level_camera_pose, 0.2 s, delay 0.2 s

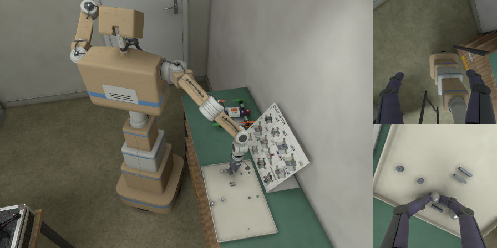R 255 1269 748, 0 100 0, -78 -1 -63, 14, tips 0 -15 146, 0 15 146. L -379 1013 1529, 0 100 0, 97 0 -25, 126, tips 0 75 146, 0 -74 147. Base. Camera 1293, -1 75 66, 100 1 0
R564817437500600500422499437014t500500500i500500500 L405753632500600500597500475126t500500500i500500500 B500500500

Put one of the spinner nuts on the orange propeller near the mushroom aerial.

R562810448499600500434499425001t500509497i500487495
